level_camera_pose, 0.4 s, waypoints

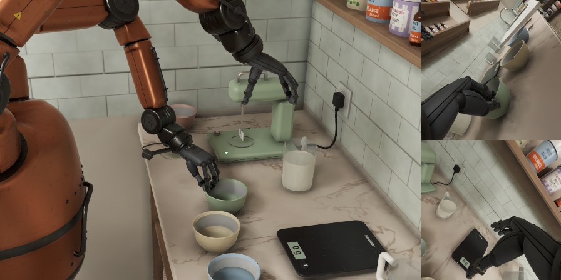R 129 481 1132, 0 100 0, 98 0 21, 81, tips 13 -10 103, 18 89 104, 3 90 105, -11 90 102. L 2 768 1236, 30 93 -23, -73 38 57, 0, tips 13 -35 104, 19 -46 106, 3 -44 105, -11 -43 103. Camera 1698, 1 46 89, 100 -1 0
R532620533500600500598500521081t500500500i500500500m500500500r500500500 L500692559530593477427538557000t500500500i500500500m500500500r500500500

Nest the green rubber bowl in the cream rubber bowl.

L500682558530592477427538557000t503470483i498519490m501508496r501506497
